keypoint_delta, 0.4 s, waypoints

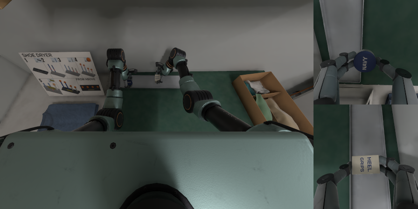R 8 642 504, -48 88 0, 0 0 100, 54, tips 0 -36 145, 12 36 146, -12 36 146. L -196 618 438, 3 100 0, 0 0 -100, 42, tips 0 29 145, 12 -29 146, -12 -30 146. Base. Head 0 66. Camera 705, 0 91 41, 100 0 0

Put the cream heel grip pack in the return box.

R600469441500500514500500484t500513498i500488498m500489498 L500499500501500515501500485t500483495i500514496m500513497
